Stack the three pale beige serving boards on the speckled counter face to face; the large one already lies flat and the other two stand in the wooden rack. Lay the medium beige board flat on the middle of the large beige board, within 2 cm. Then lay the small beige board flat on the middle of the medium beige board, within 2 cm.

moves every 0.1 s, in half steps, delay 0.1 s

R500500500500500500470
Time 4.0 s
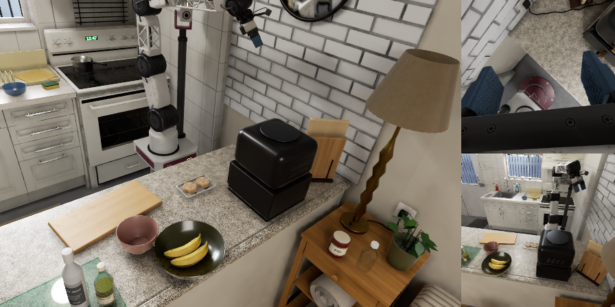C533 R544593638557582504504503400094e393580730

R510504493
R528510484
R551518472
R570524461500498500500
R585532452
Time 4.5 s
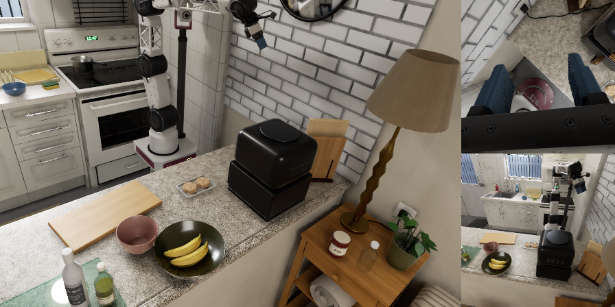C533 R554596633557582505504503400064e401578723

R589532449498498501500
R590534448
R590536448499498498500
R590540448499498498500
R590540448
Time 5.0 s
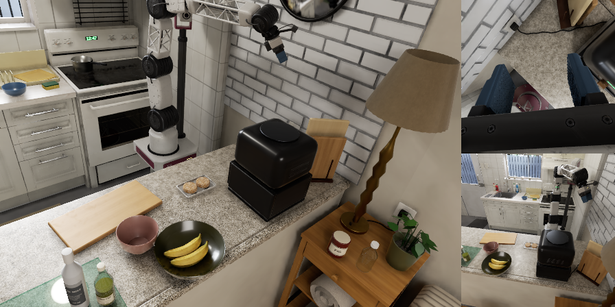C533 R578605619557582505506502400064e423577707

R590542451498498501500
R590542451
R589544449
R587548450
R585550452500498500500
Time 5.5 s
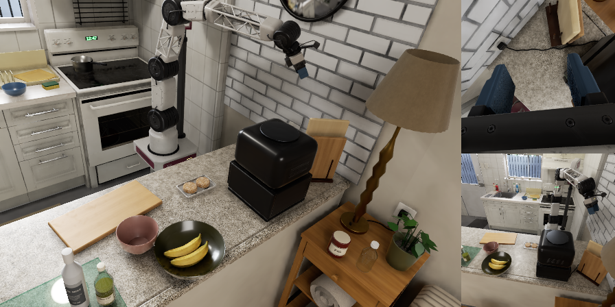C533 R602617606556583505507501400064e445580692

R585552452
R584556453499498498500
R580562455
R571566459
R563570464498498501500
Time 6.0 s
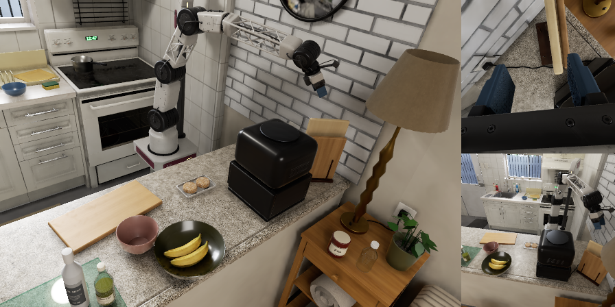C533 R624633593556583506509501400064e466587678

R546564475
R526552485
R509530496
hold
R500502500
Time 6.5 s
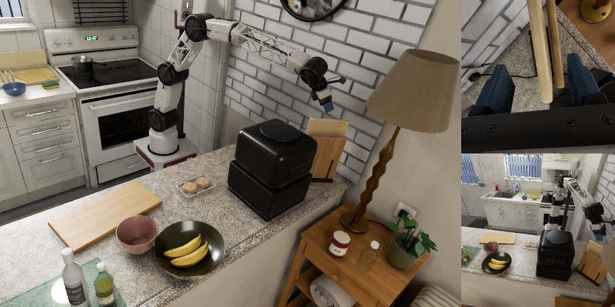C533 R630644590555583506510500400064e473591674

hold
hold
R506510501
R516528502
R528552503
R538568504
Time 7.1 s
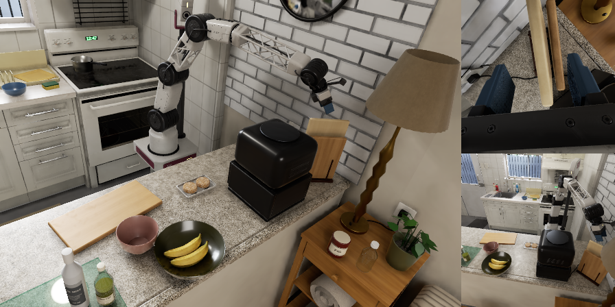C533 R632648590555583506510500400064e476592672

R537570505
R527558504499500498500
R518546502
R513538501
R507524500
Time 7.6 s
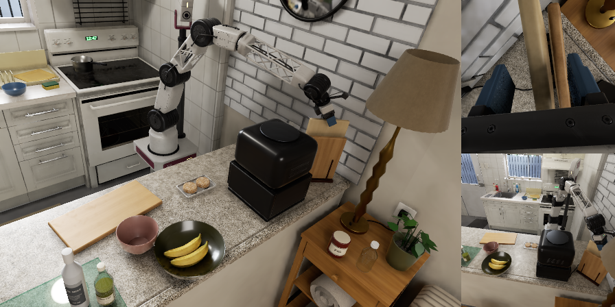C533 R640664591556583506510500400064e482596670

R503510501
hold
R500500500500500500460
R500500500500500500460
R500500500500500500460
hold
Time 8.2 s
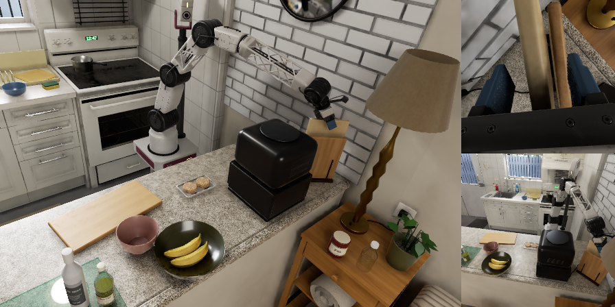C533 R641666591556583506510500400060e483596670

R500498500500500500460
R500498500500500500460
R500500500500500500469
hold
hold
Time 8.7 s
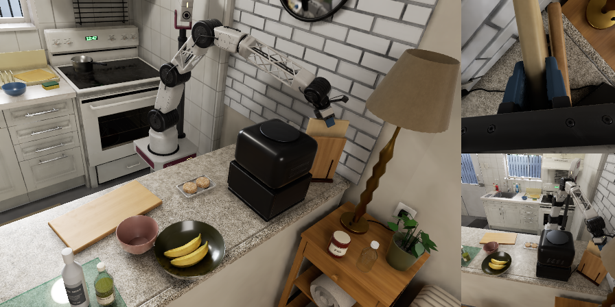C533 R641666591556583505510500400020e483596670

hold
R500484500
R500464500
R500436500
R500414500
R497400499
R498392501
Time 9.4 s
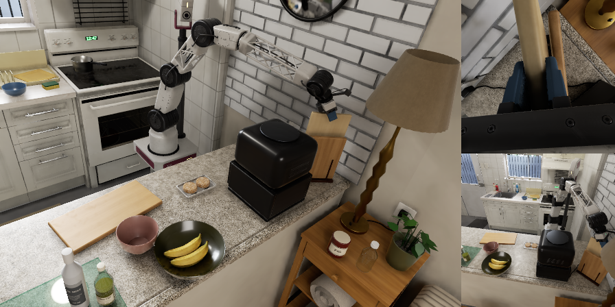C533 R641653591555583506510500400020e481594671

R500396500
R498402501
R485418514
R471434529
R448446545502496499500
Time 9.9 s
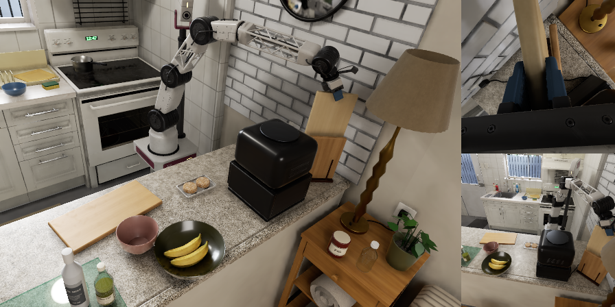C533 R639629593555583506510500400020e477591674

R430452557502494499500
R420460564500494500500
R414464563500496500500
R409470559502496499500
R406474557502496499500
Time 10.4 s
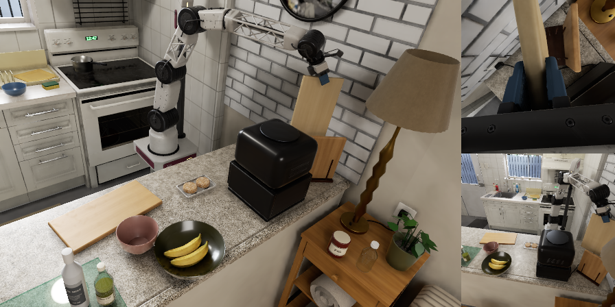C533 R619618608555583509514502401020e456583687

R402478552501496502500
R399482547
R395486537
R394486531502500499500
R392490520503502501500
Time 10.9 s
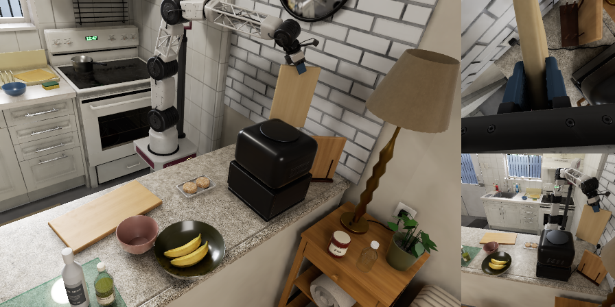C533 R593614621555583511516503401020e432578701

R390494514
R388496504502504499500
R389498494502508499500
R389500484503510501500
R391502476501510502500
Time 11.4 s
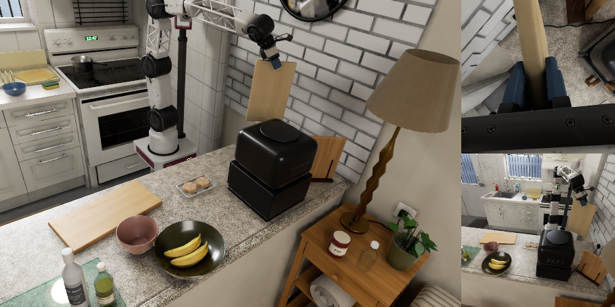C533 R563614622555583511512505401020e412578716

R394506466502512499500
R397508460502514499500
R399510451503516501500
R402512445503518501500
R406512440502518499500
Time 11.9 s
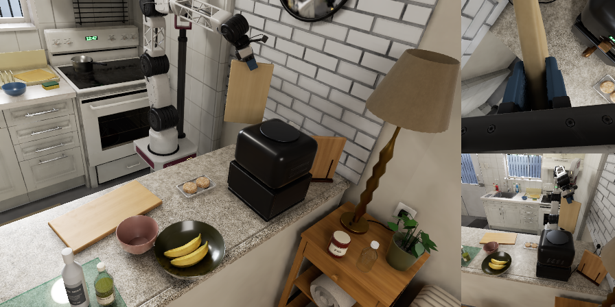C533 R536616612555583505499507400020e404579728

R408514436502518499500
R410512432503518501500
R414514430504520499500
R414518427503520498500
R415518424502518499500
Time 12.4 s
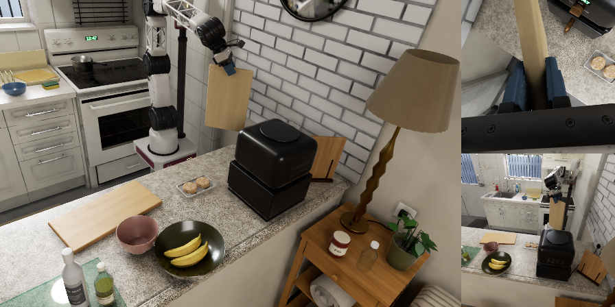C533 R512620595556583497483508402020e406580733

R417518423503518501500
R420516421503518501500
R422518420503518498500
R419518419503518498500
R419520419504518499500
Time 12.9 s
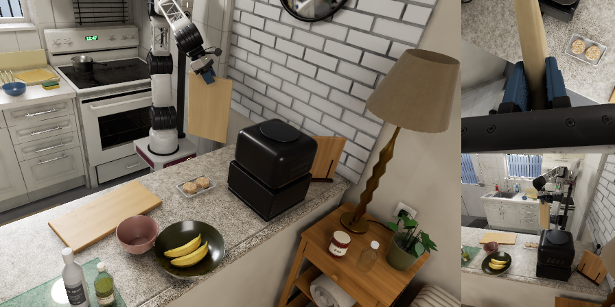C533 R491626575556582489467510406020e413579728

R422520420503516501500
R423522419503516498500
R423520419503516498500
R422524417504516499500
R422524420502514499500
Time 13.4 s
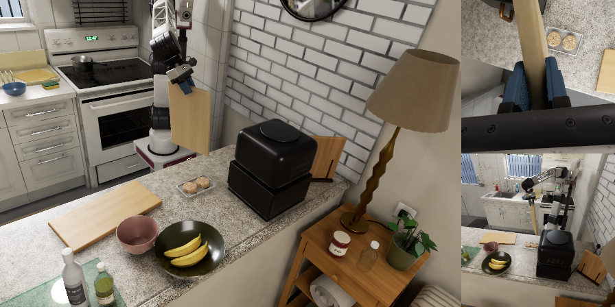C533 R470631554554583483454511412020e418578716

R422526420503514498500
R423524422503514498500
R427526428503512498500
R435522437502510499500
R449518452
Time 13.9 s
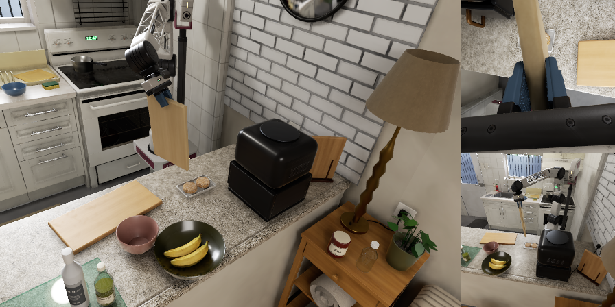C533 R450638535552582477444513418020e419579700

R467512467502504499500
R482506483
R494500494502502499500
hold
hold
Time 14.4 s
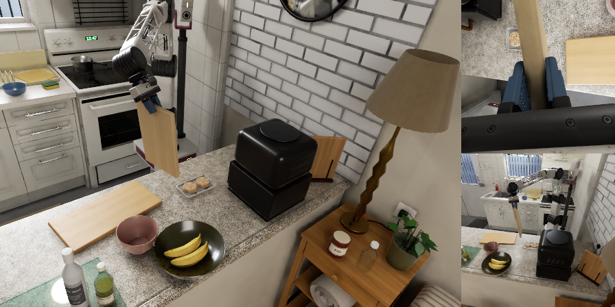C533 R445641529552582477442513420020e419579696

R482502488502502499500
R466506474
R448516460502504499500
R440524451501506497500
R435538447502508496500
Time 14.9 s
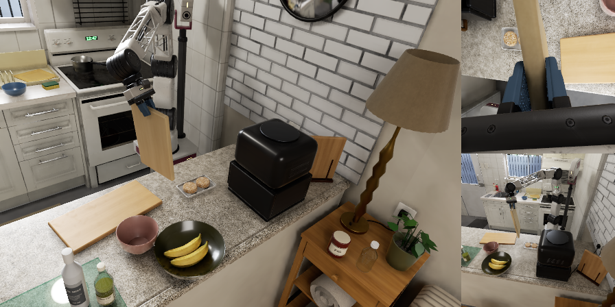C533 R436644523551582476440514421020e418580688

R441552453503508498500
R454562466503506498500
R472564480502506499500
R487552492
R495538496504500499500
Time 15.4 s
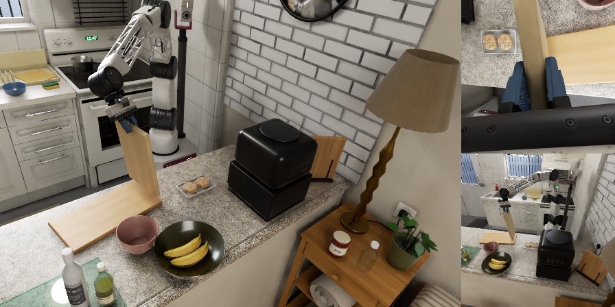C533 R425660513551581472436514425020e415582677

R491526489507500496500
R479518478509500492500
R464514459516500487500
R450516442521500481500
R441526431525500476500
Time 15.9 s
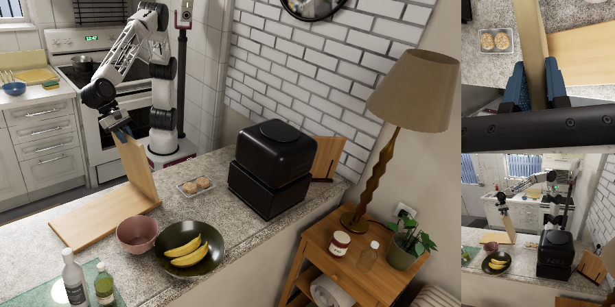C533 R419666506557580481438527427020e411586662

R439534428528500477500
R440540429528500477500
R442546433528502477500
R446552435527502475500
R448558438527502475500
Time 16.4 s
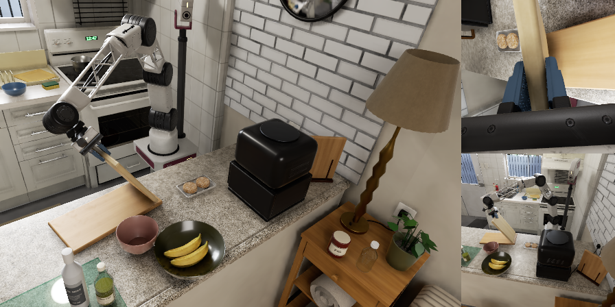C533 R403677488574568501447558438020e399600631

R451564443530500476500
R453568447528500477500
R459570452528502477500
R466568458525502479500
R476554470521500484500
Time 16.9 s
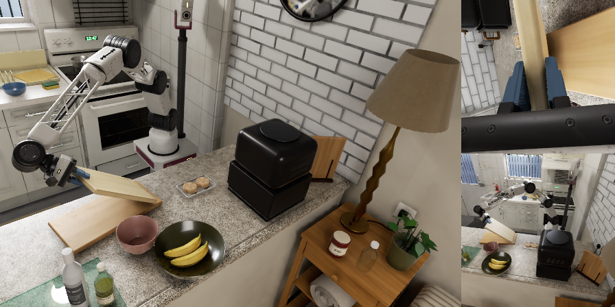C533 R391694474587547515463582456020e388619605

R485538481512500490540
R495518492505500497540
R498506497502500499540
R500500500498500501540
R500500500498500501533
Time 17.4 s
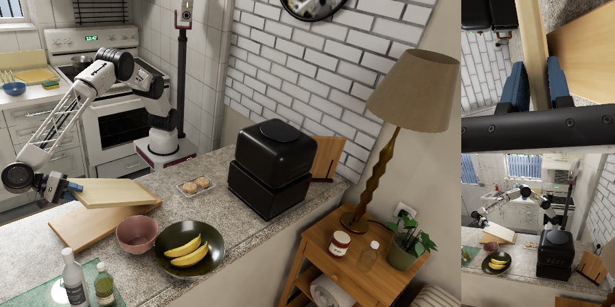C533 R388702470590540519469588463038e385625600

hold
hold
hold
R500500500
R497514495
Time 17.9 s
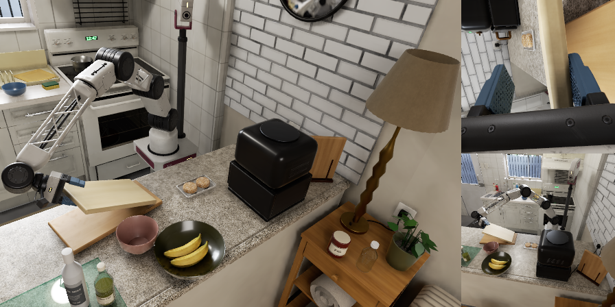C533 R388702470590540519469588463065e385625600

R491532489
R487550484
R486558483
R489562486
R488558489
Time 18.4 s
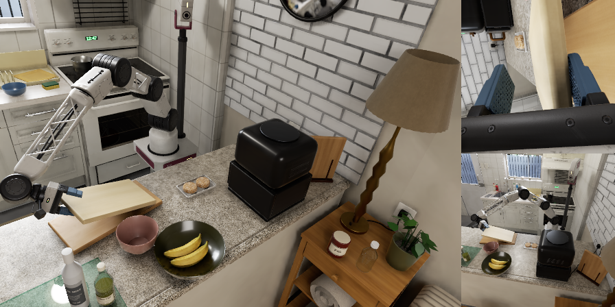C533 R385714466590540519469588463065e383632593

R492558491
R493552493
R496544493
R493538493
R490522488
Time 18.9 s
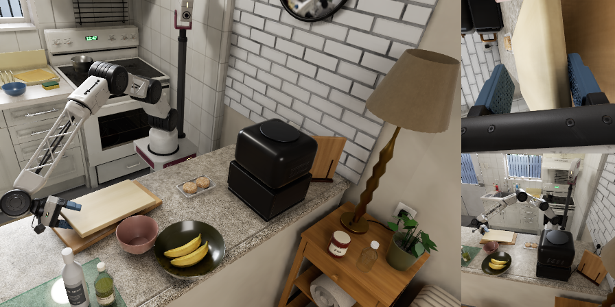C533 R383728464590540519469588463065e380639588

R484508482
R481500479
R481500479
R481498479
R480496477
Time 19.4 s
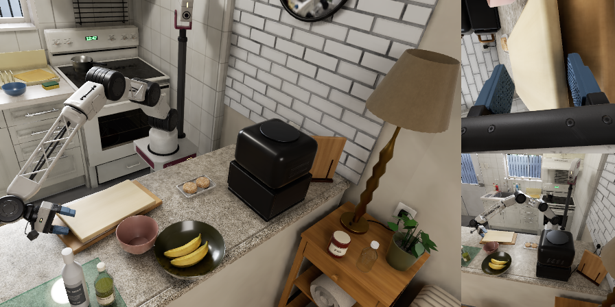C533 R378729459590540519469587463064e378644584

R480482477
R480468477
R487460484
R494466494
R500476500
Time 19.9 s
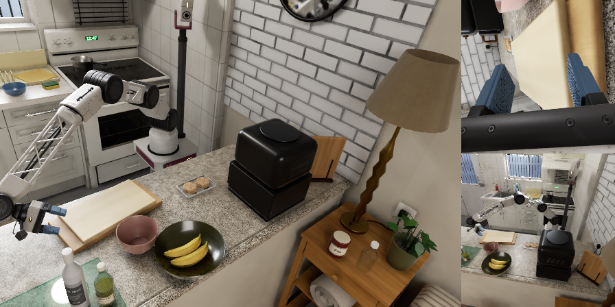C533 R374721454590540519469587463064e376645583

R500492500
hold
hold
R512486507499500503500
R526470514498500504500
R550454525496498505500
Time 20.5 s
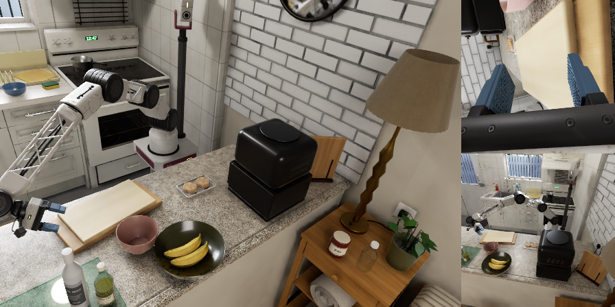C533 R376718455589541519468587463064e378641585

R568450535495496508500
R581446540494494509500
R585448543492494510500
R586450544492494510500
R589448545494492509500
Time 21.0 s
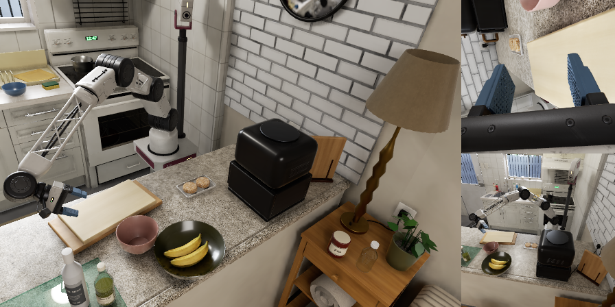C533 R395705465585549520463582456064e391624598

R586452544494492509500
R588452543493494507500
R589452545493494507500
R587454546491492508500
R589456545491490508500
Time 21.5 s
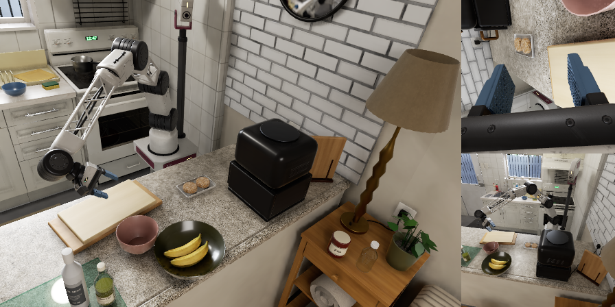C533 R419692477580556521460576449064e404610613

R589456545493492507500
R590456546493492507500
R590456546491492508500
R589456545493492507500
R589456545492490505500
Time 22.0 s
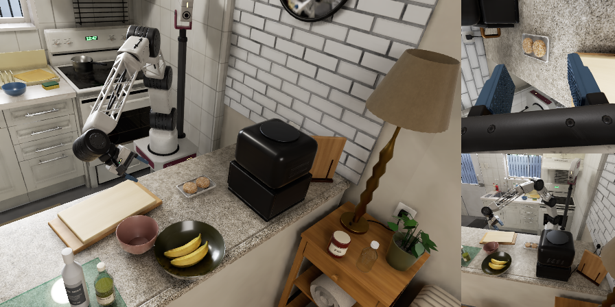C533 R443680489574564523459569440064e415600628

R590458546492490505500
R590456546490490507500
R589456545490490507500
R589458545492490505500
R592458545491490504500
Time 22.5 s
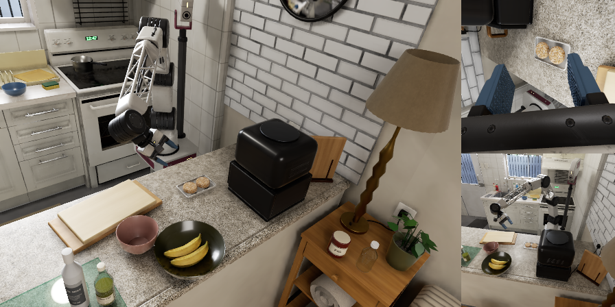C533 R468669501568570524462561431064e424593642

R592458545491490504500
R590458546491490504500
R589460545491490504500
R592458545489490505500
R592460545489490505500
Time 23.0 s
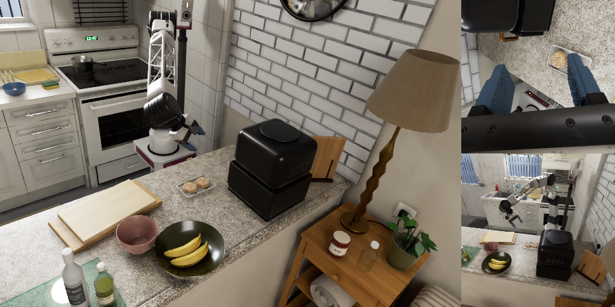C533 R492658514563574523466553422064e431588653

R592462545491490504500
R592462545489490502500
R594464546489490502500
R594464546489488502500
R593466547489488502500
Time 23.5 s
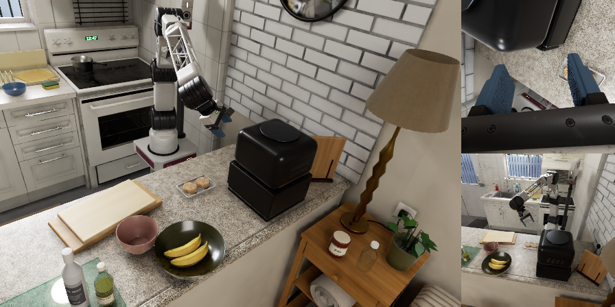C533 R517648526558579521472543414064e437586662

R593466547489490502500
R594468546490490499500
R594472546490488499500
R595478548488488500500
R598484548488490500500
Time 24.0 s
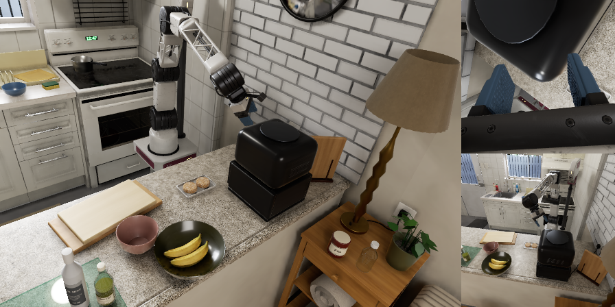C533 R542640538554582519481534408064e443585667

R598490548490490499500
R598494548490490499500
R599496550490490499500
R598500551489488498500
R598502551489488498500
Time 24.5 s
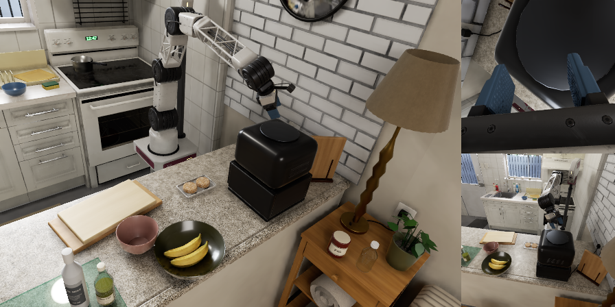C533 R569637552553583516491525404064e450586669

R599502550489490498500
R599504550489492498500
R598506551489490498500
R597510549489490498500
R598514548491492497500
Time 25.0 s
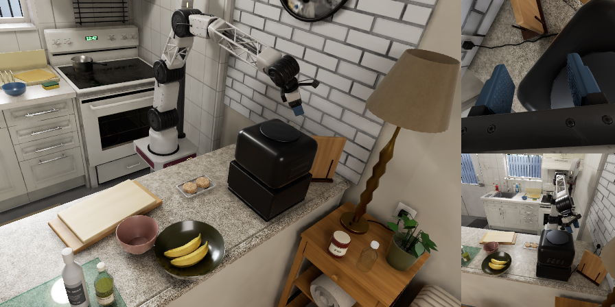C533 R595639565553584512500514401064e460588670

R597522549491492497500
R594530549491492497500
R591542544490492495500
R583556539490494495500
R565570534491496497500
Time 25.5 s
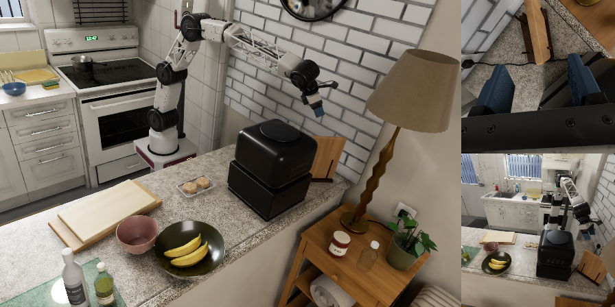C533 R621647578554584508508505400064e472592669

R546578523492498498500
R525568512496498498500
R510548505
R504524502499500498500
hold
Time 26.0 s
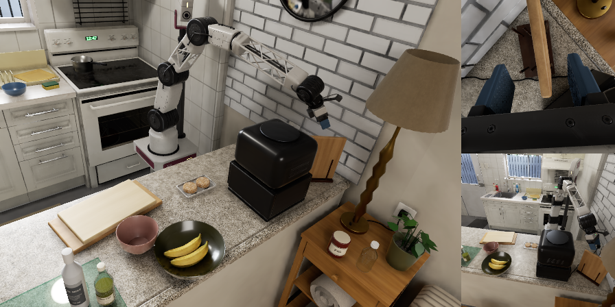C533 R630663582556583506510500400064e477594669

hold
hold
R510518501
R523538502
R537562505
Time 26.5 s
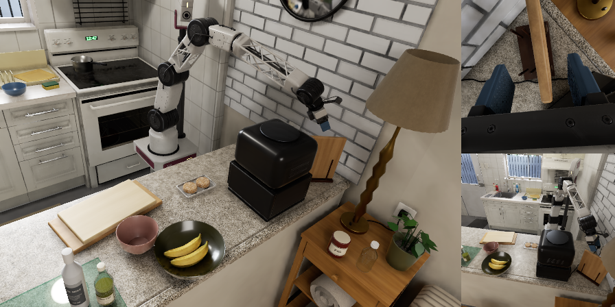C533 R632668582556583505510500400064e479595668

R542570506
R539570505
R528556503
R518542502
R511534502
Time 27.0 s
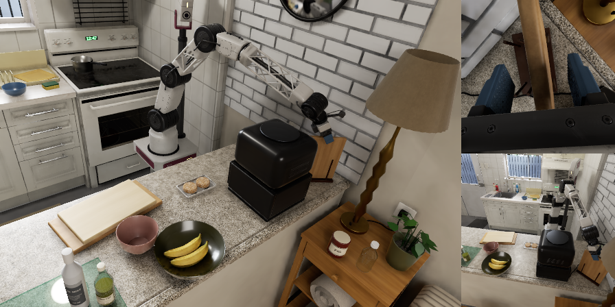C533 R641684583556583505510500400064e487601664

R506520501
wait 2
R500500500500500500460
R500500500500500500460
R500500500500500500460
hold
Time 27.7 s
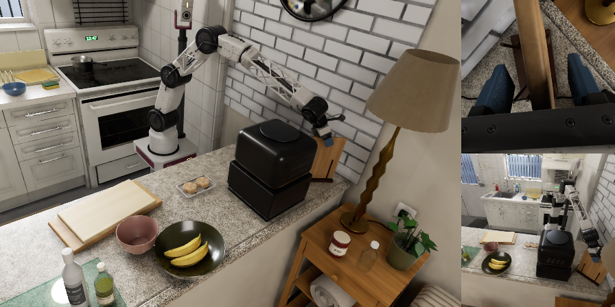C533 R641686583556583505510500400064e488601664

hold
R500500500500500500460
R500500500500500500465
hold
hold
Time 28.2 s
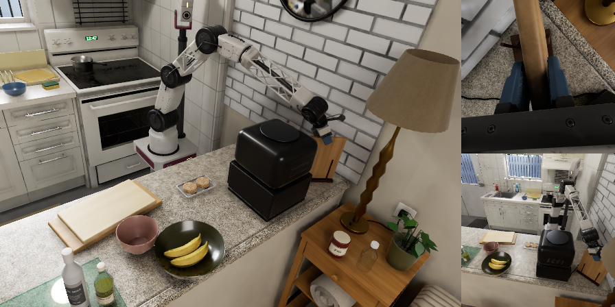C533 R641686583556583505510500400024e488601664

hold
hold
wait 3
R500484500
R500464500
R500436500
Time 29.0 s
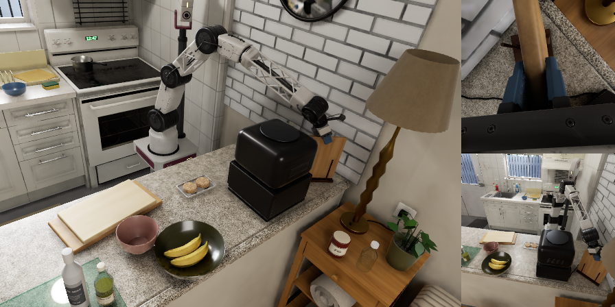C533 R641683583555583505510500400020e488601664

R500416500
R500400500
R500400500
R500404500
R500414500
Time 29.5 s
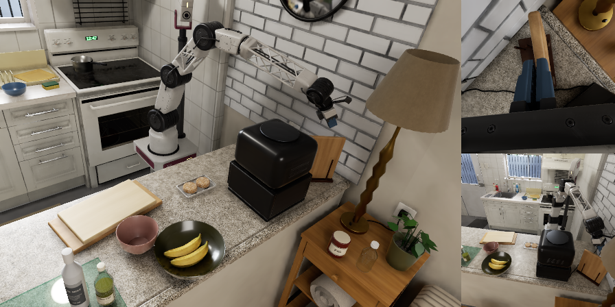C533 R641658583556583505510500400000e484597667

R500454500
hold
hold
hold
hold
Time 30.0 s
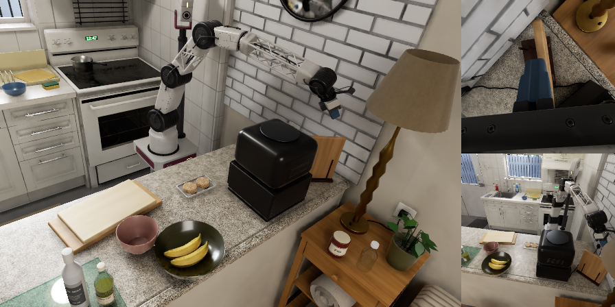C533 R641652583556583505510500400000e484597667

R500500500500500500540
R500500500500500500540
R500500500500500500540
R500500500500500500540
R500500500500500500540
R500500500500500500534
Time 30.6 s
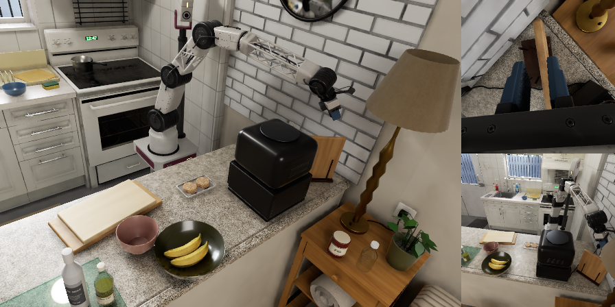C533 R641652583556583505510500400037e484597667

hold
hold
R500504500
R500520500
R497540499
